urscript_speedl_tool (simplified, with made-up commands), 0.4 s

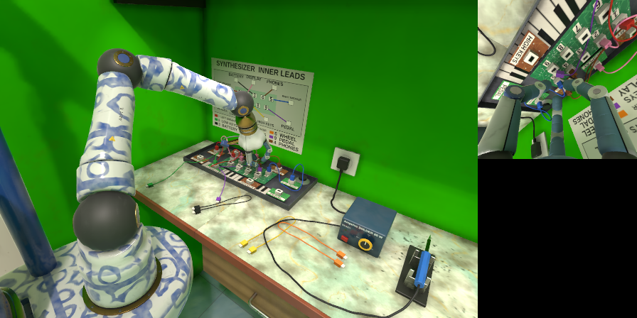R 80 454 842, 27 91 32, 39 -41 82, 23, tips 0 -19 147, 17 10 147, -17 10 147. Base. Camera 1427, 1 47 88, 100 -3 0

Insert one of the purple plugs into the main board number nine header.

speedl(in_tool([-0.004, 0.026, 0.008, 0.61, 0.09, -0.69]), a=5)
rq_move(214)
set_thumb([0.000, 0.000, 0.000])
set_index([0.000, 0.000, 0.000])
set_middle([0.000, 0.000, 0.000])
set_base([0.000, 0.000, 0.000])
